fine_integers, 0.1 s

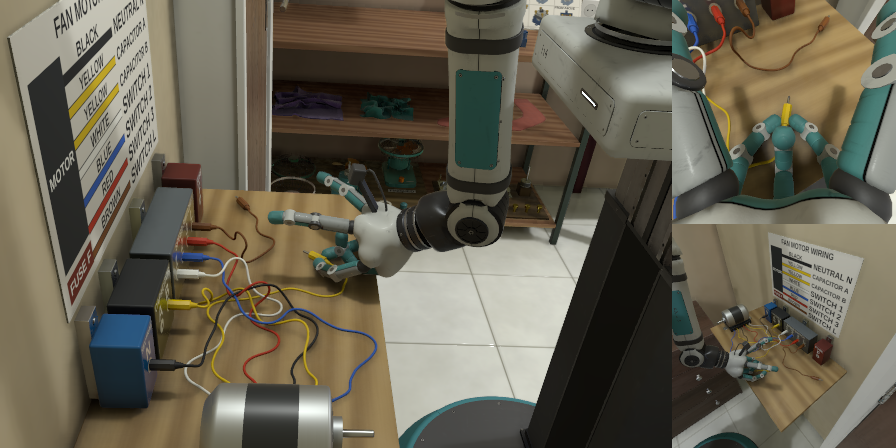R 467 80 17, 73 -37 -57, -68 -31 -66, 87, tips 0 -119 127, 112 -36 129, 8 12 146, 12 -17 93, -12 -2 146. Base. Camera 492 847 556, -4 -85 -53, -100 1 7
46656,8034,1686,-19822,16990,-13224,8689,0,-11884,12726,11219,-3607,12916,786,1232,14611,1204,-1707,9293,-1224,-165,14594,0,0,0

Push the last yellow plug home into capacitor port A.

46665,8013,1655,-19821,17001,-13225,9021,0,-11894,12715,11216,-3601,12922,1058,1698,14620,1199,-1694,9297,-1771,-337,14605,-3,-1,0
